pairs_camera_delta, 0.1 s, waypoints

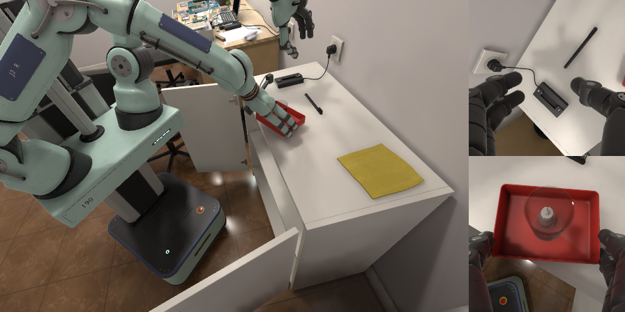R 137 -132 777, 51 30 81, 61 53 -59, 145, tips 0 -85 177, 15 83 178, -15 83 179. L 234 -404 777, 57 46 68, -49 85 -17, 68, tips 0 46 176, 15 -45 178, -15 -45 178. Camera 1362, -14 -66 -74

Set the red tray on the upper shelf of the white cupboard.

R: position x=-51 y=+57 z=-57 rotation rx=+1.7 ry=+7.6 rz=+8.3 grip=-14 thumb thumb_x=+0 thumb_y=+16 thumb_z=+4 index index_x=+0 index_y=-13 index_z=+3 middle middle_x=+0 middle_y=-13 middle_z=+3 | L: position x=-1 y=+0 z=+0 grip=+1 thumb thumb_x=+0 thumb_y=+0 thumb_z=+0 index index_x=+0 index_y=+0 index_z=+0 middle middle_x=+0 middle_y=-1 middle_z=+0
